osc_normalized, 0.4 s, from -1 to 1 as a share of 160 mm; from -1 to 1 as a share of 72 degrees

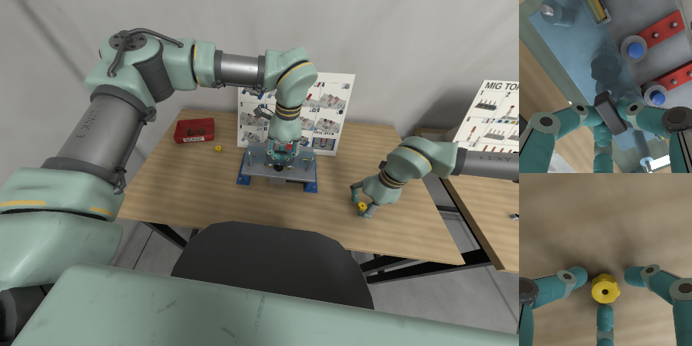R 403 -296 18, 0 0 -100, -74 -67 0, 42, tips 0 -29 146, 25 15 146, -25 14 147. L 474 -7 147, 2 1 -100, 100 0 2, 9, tips 0 19 146, 7 -6 143, -6 -6 143. Base. Camera 100 8 544, 60 8 -80, 14 -99 0

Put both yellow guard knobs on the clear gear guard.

[0.000, 0.000, 0.000, 0.000, 0.000, 0.000, 0.62, 0.000, 0.059, 0.000, -0.055, -0.029, 0.001, 0.054, -0.036, 0.002, 0.001, -0.001, -0.004, 0.000, 0.000, 0.000, 1.00, 0.000, 0.131, 0.094, 0.023, -0.100, 0.051, -0.019, -0.101, 0.050, 0.000, 0.000, 0.000]
